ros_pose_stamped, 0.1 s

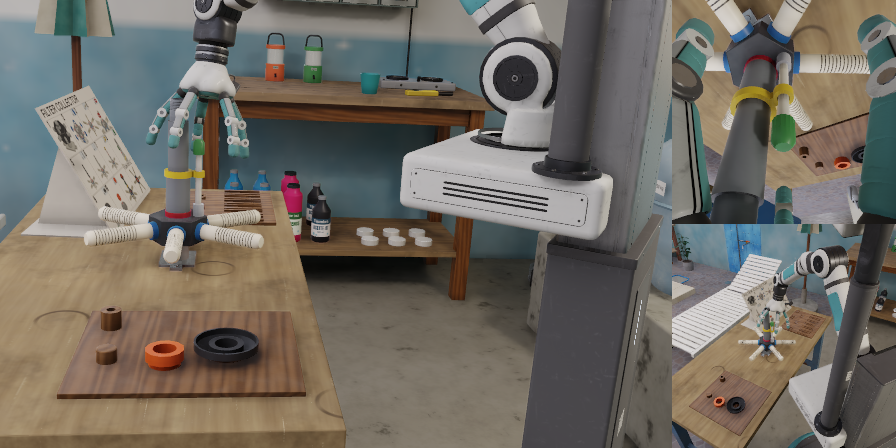R 619 86 214, -3 22 -97, -68 71 18, 158, tips 0 -88 148, 86 -28 147, 52 71 148, -53 72 147, -86 -28 146. Base. Camera -267 1235 482, 44 -85 -27, -88 -47 6
pose: {position: {x: 0.6191, y: 0.0860, z: 0.2143}, orientation: {x: -0.363, y: 0.925, z: 0.110, w: 0.029}}
gripper: {position: 0.1581}
thumb: {thumb_x: 0.0000, thumb_y: -0.0880, thumb_z: 0.1475}
index: {index_x: 0.0861, index_y: -0.0278, index_z: 0.1465}
middle: {middle_x: 0.0516, middle_y: 0.0711, middle_z: 0.1475}
ring: {ring_x: -0.0526, ring_y: 0.0718, ring_z: 0.1471}
little: {little_x: -0.0857, little_y: -0.0280, little_z: 0.1462}
base: {forward: 0.0000, left: 0.0000, turn_left: 0.000}

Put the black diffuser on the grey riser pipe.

pose: {position: {x: 0.6193, y: 0.0859, z: 0.2142}, orientation: {x: -0.363, y: 0.925, z: 0.110, w: 0.029}}
thumb: {thumb_x: 0.0000, thumb_y: -0.0917, thumb_z: 0.1458}
index: {index_x: 0.0863, index_y: -0.0281, index_z: 0.1461}
middle: {middle_x: 0.0534, middle_y: 0.0732, middle_z: 0.1463}
ring: {ring_x: -0.0533, ring_y: 0.0725, ring_z: 0.1465}
little: {little_x: -0.0857, little_y: -0.0282, little_z: 0.1461}
base: {forward: 0.0001, left: -0.0002, turn_left: 0.000}
